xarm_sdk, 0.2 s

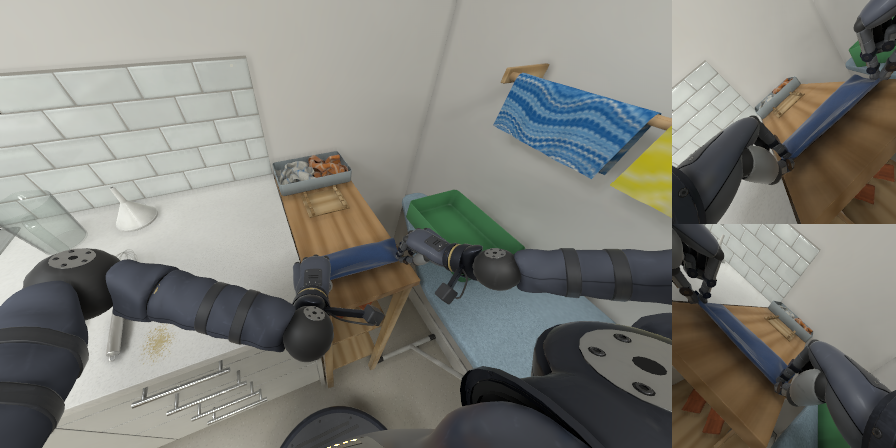R 408 -310 949, 37 12 -92, 88 27 39, 0, tips 15 41 125, 17 52 126, 6 45 63, -10 43 56, -22 42 51. L 416 -100 949, 37 -12 -92, -88 27 -39, 0, tips 16 -40 124, 17 -53 126, 7 -45 63, -10 -43 56, -22 -42 51. Base. Head -20 46. Camera 126 -28 1442, 66 -24 -72, -34 -94 0
right.set_servo_cartesian([407.6, -310.1, 948.8, 157.2, -0.3, 107.0])
right.set_gripper_position(0)
right.move_thumb(15.0, 41.1, 124.6)
right.move_index(16.6, 52.4, 125.9)
right.move_middle(6.5, 44.9, 62.6)
right.move_ring(-10.0, 43.0, 55.9)
right.move_little(-21.8, 41.7, 51.2)
left.set_servo_cartesian([416.1, -99.6, 949.4, -157.3, -0.4, -107.2])
left.set_gripper_position(0)
left.move_thumb(15.7, -39.8, 124.2)
left.move_index(16.8, -52.8, 126.0)
left.move_middle(6.6, -44.8, 62.8)
left.move_ring(-9.7, -43.4, 55.7)
left.move_little(-21.9, -41.6, 51.0)
base.move(0.0, 0.0, 0.0)
head.move(-20.1, 45.7)

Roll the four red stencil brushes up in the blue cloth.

right.set_servo_cartesian([402.5, -310.6, 941.6, 157.6, -0.3, 106.9])
right.move_thumb(19.8, 76.3, 105.2)
right.move_index(24.1, 16.1, 104.3)
right.move_middle(6.5, 44.6, 63.2)
right.move_ring(-9.9, 42.7, 55.8)
right.move_little(-21.2, 40.9, 51.4)
left.set_servo_cartesian([410.7, -99.0, 942.0, -158.0, -0.2, -107.3])
left.move_thumb(19.6, -73.9, 105.9)
left.move_index(23.6, -16.4, 104.2)
left.move_middle(6.6, -44.3, 63.2)
left.move_ring(-9.8, -43.6, 55.5)
left.move_little(-21.3, -41.0, 51.6)
